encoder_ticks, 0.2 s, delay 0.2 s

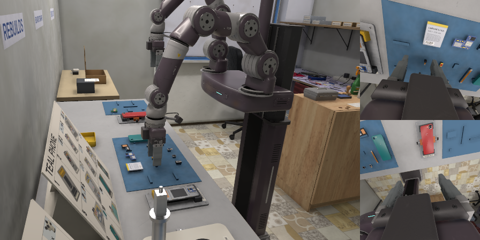R joints 8 1 13 122 0 44 -8, 345 -228 283, 0 0 -100, 0 -100 0, 94. L joints 5 39 34 84 -1 23 -4, 460 229 52, 0 1 -100, 0 -100 -1, 60. Torso joints 754. Base. Camera 690 1092 534, -32 -88 -35, -94 32 6
2137,2055,2201,3437,2047,2548,1960,94,2110,2493,2432,3005,2035,2309,1998,60,754,0,0,2048

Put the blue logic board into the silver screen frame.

2137,2055,2201,3437,2048,2547,1959,94,1979,2566,2388,2916,2048,2365,2118,60,754,0,0,2048
